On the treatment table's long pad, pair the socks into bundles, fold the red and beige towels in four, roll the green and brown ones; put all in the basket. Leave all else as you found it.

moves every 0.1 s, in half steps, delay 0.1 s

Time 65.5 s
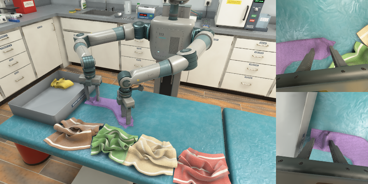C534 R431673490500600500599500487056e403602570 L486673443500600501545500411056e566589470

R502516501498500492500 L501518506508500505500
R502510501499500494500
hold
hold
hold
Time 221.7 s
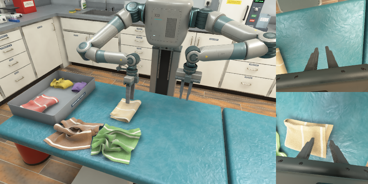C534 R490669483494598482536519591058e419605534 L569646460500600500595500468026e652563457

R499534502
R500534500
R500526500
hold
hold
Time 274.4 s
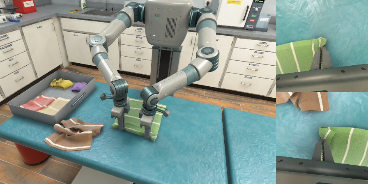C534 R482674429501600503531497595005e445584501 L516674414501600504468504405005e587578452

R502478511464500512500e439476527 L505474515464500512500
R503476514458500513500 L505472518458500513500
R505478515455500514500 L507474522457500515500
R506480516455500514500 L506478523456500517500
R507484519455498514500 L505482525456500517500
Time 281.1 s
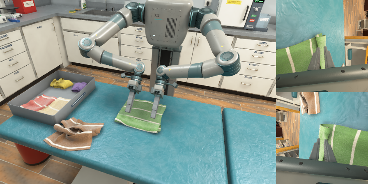C534 R489664450478570433522571567015e426593518 L524663438478571433478429433015e610583451

R502496501
hold
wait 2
R502498504506500499500 L501498503506500499500
R503500507511500498500 L501500506511500498500
R505502508518500495500 L502500508518500495500
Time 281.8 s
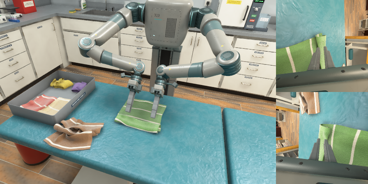C534 R489664450478572434522569569015e426592518 L524664438478572435477431431015e611583451

R503504509522500493500 L502504511523500494500
R505506510527500491500 L502504511526500493500
R504506512527500491500 L502506511527500491500
R507506512528500490500 L502506511528500490500
R505506510528500490500 L501508513530500491500
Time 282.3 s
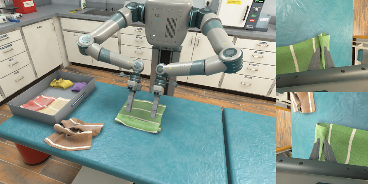C534 R490665452482582446525557578015e425589517 L524665440482582446474443422015e612579450

R505508510530500491500 L502508511530500491500
R504510512530500491500 L501508510529500492500e493478496
R505510510529500492500 L502510508527500491500
R503510509527500491500 L502510508527500491500
R505510508528500490500 L502510508530500491500
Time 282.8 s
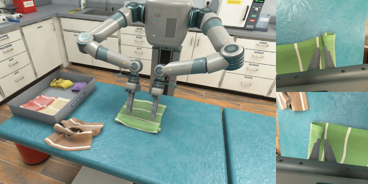C534 R490667453487592463528539588015e425585515 L525667441488592463471461413015e611575449

R503512509528500490500 L502510508530500491500
R503512509528500490500 L502512508529500492500
R503514509528500490500 L501514506529500492500
R502514508529500492500e518494483 L501516506529500492500
R501516506529500492500 L502518504527500491500
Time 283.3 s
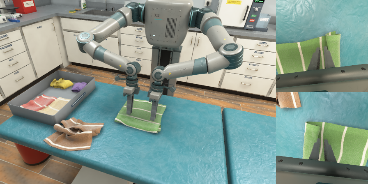C534 R491670455494598482531519593015e426584514 L525670442494598482469481407015e609574449

R501520498527500491500 L501520498527500491500
R498524489525500490500 L497522491524500492500
R492520476519500493500 L492518476519500493500
R488512464 L488510466
R487504461 L489504462
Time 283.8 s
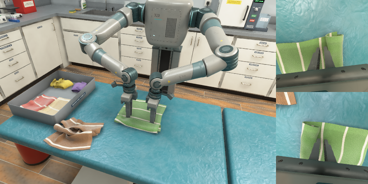C534 R490674453500600499531501595015e430585511 L524674440500600499468499405015e604576449

R488498464 L488500466
R492498476 L493498478
hold
hold
L500498500
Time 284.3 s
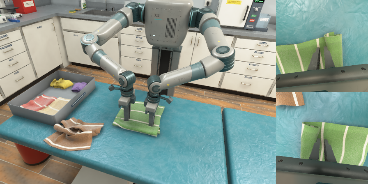C534 R488675447500600500531500595015e433585508 L522674435500600500468500405015e601577450

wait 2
R499500502493500503500 L502500501493500503500
R501502503487500506500 L502500501488500504500e508494498
R501502503481500507500 L502502501482500505500
R502502501480500506500 L502500501481500507500
L501502503485500505500
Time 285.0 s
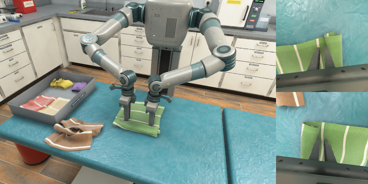C534 R488675447497600493531507595015e432585510 L522675435498600494468493405015e603576449

hold
hold
hold
hold
R502502501500500500527 L500500500500500500528
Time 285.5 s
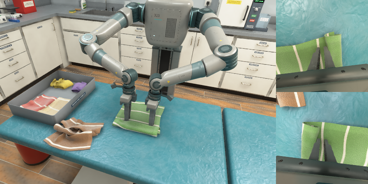C534 R488675447496599489531512594015e431585510 L522675435496599489469488406014e604576449

hold
R501502503
hold
hold
hold
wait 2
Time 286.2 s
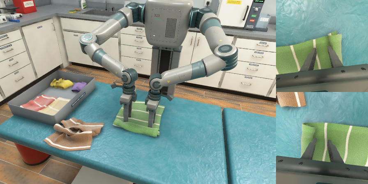C534 R488674447496599489531512594042e431585510 L522674434496599489469488406042e604576449

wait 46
R498492503500500500493 L500490504500500500492
R496478502503500499500e498482496 L498476503503500499500
R494460491506500499500 L494458494507500497500
R491448480509500497500 L490446482511500498500
R487452461515500495500 L487452465515500495500
R482466448518500495500 L484468451518500495500
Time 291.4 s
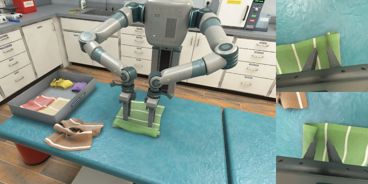C534 R487670446497600491531509595035e431581509 L521670434497600492469491405034e603573449

R479484434520500494500 L479486436520500494500
R480500432520500494500 L479502434520500494500
R484522444518500495500 L483522446518500495500
R488538464513500494500 L488538464514500497500
R493546481 L493546481e450534515
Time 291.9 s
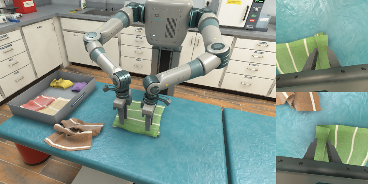C534 R483668433502600506531494595035e443581501 L517668421502600506469507405034e590576451

R497542493503500499500 L498542492503500499500
R500530500 L499530497
R500516500
hold
L502504501
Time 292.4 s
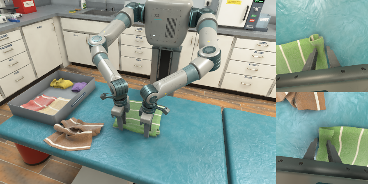C534 R483674431503600509531491595035e446584500 L517674420502600509468509406034e586579452

hold
hold
R501506503499500502492 L502504501498500499492
hold
R501504503499500502492 L502504501498500499492
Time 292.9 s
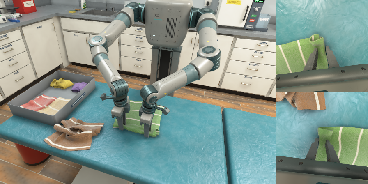C534 R483674431502600509531491595027e447585500 L517674420503600509468509406027e586579452

L502504501
R500506500498502499492 L502504501500500500492
hold
R499508502498500499495 L502504504500500500494
R501506503499500502500
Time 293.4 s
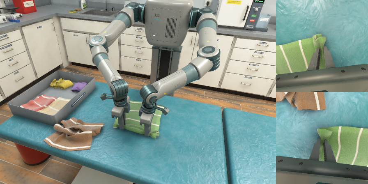C534 R483674431503600508531491595011e447585500 L517674419503600509468509406010e585579452

R500508504499500502496 L502506504500500500496
hold
L502506504500500500497
L502504504
R498508503500500500497
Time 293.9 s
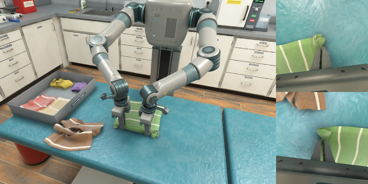C534 R483674431503600508531491595008e446585500 L517674419502600509468509406005e586579452

hold
R498508503500500500497
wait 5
R500502504491500503500 L502500504492500502500
R498496506481500507500 L504494505482500505500
R497490508472502510500e449484524 L506488506471500508500
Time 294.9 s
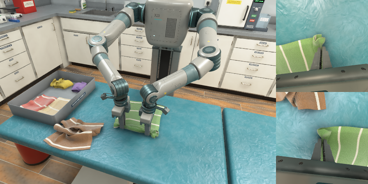C534 R483674431502600506531493595008e446585500 L517674419502600507468507405004e586579452

R499484509462502514500 L506482509462500511500
R501482513455500514500 L506480513457500515500
R505482515452500514500 L505478515454500516500
R505482518452500514497 L506480516454500516500
R505482518452500514500 L505482518454500516500
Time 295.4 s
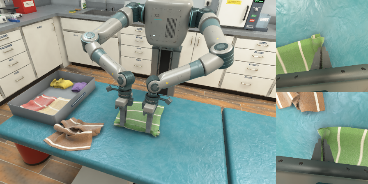C534 R483671432492598480530521593007e435581506 L517671421494598480469479407004e598573449

R507486519452500514500 L504488519454500516500e532500499
R507490519452500514500 L506490520454500516500
R509494520452500514500 L506494520452500514500
R506496520452500514500 L506496520451500516500
R507498522452498514500e495546523 L506498520451500516500
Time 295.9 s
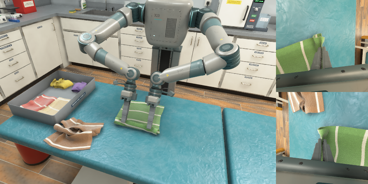C534 R484669436482584448526555580006e428586513 L519669425483584448473446420004e606575449

R507498522452498514500 L506498520451500516500
R509500523452500514500 L506500523451500516500
R509502523452500514500 L506502523452500514500
R509504523456500512500 L506504523458500513500
R509502520465500510500 L504504519466500512500
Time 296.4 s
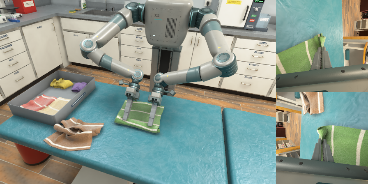C534 R485670440475564427519577561006e428595517 L520669428476564427479423439004e607586452

R506500513477500506500 L503502514477500509500e492534512
hold
hold
R502498501497500501500
hold
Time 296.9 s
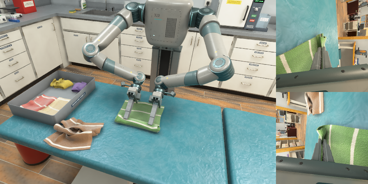C534 R486670442473553420516585551006e430602520 L520670430473554420484416449004e606593454

hold
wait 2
R500498507497500501500 L505498510497500501500
R504498512496500502500 L507498519494500501500
R505500518494500501500 L510500528
R505498518493500503500 L509498530494500501500
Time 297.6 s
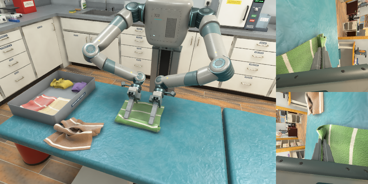C534 R486670443473552419516585550006e430602520 L521670432473552419484415450004e606593454

R503498514 L507498522494500501500
L504498512
hold
R501498503
hold
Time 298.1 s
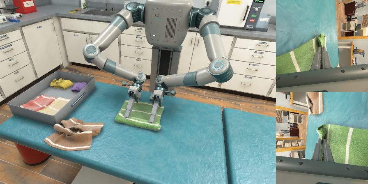C534 R487670445472550418515586548006e430604521 L522670435472550418484414452004e606596455

hold
R502498501498500499511 L501498503500500500513
Re503496495
hold
hold
hold
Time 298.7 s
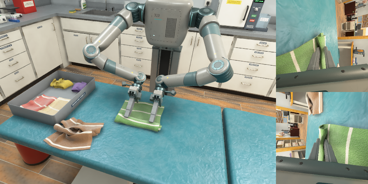C534 R487670445473550418515587547017e430604520 L522670435472550418484414452017e606596455

hold
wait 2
R504498517502500501500 L505498515
R509496530504500500500 L510496528503500499500
R511488538515500495500 L512488536515500495500e506484494
R511478538526500493500 L513476535525500490500e510460485
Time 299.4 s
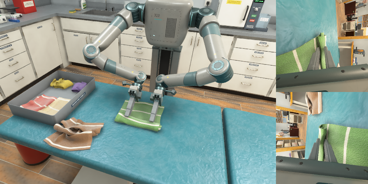C534 R488670447473551418515586549017e430604520 L523670437472551419484414451017e606596455

R509468527535500490500 L508468524534500488500e514440478
R505466518539500487500 L505466515539500487500e517432478
R505466508535500490500 L503468507535500490500e515436481
R502472504528500490500 L501472506530500491500
R502482504519500493500 L501480503
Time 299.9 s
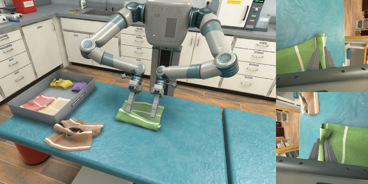C534 R489665451477570432521572566017e426596519 L524665441477570432478428434017e609586452

R501488503 L501488503509500497500
hold
hold
hold
hold
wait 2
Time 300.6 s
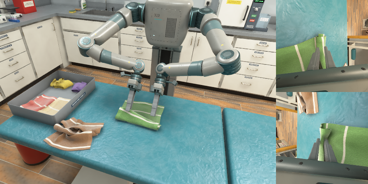C534 R489663451479574436523567571017e425592518 L524663441479574437476433430017e610582451

R500502500506500499505 L502498501506500499500
R499506497509500497500 L501498503511500498500
R499512494515500495500 L501500503517500496500
R497516493520500494500 L501502503520500494500
R499518494523500494500 L501504506524500492500
R500518496524500492500 L501504506524500492500
